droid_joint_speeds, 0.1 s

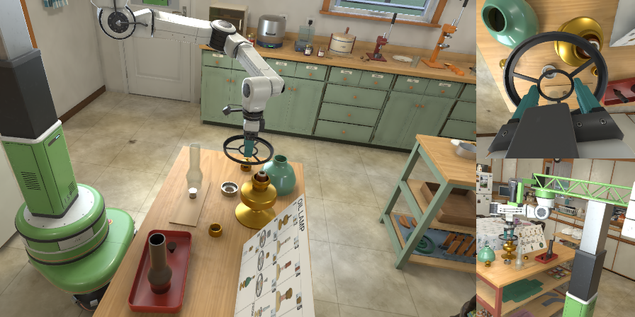R joints -27 84 104 84 -85 -76 -61, 817 -149 248, 0 1 -100, 4 -100 -1, 71. Torso joints 607. Base. Camera 783 -1097 840, 0 83 -56, 99 6 9

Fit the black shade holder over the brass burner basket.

[0.58, -0.05, -0.16, -0.78, -0.10, -0.11, 0.22, 0.35, 0.018, 0.000, 0.000, 0.00]
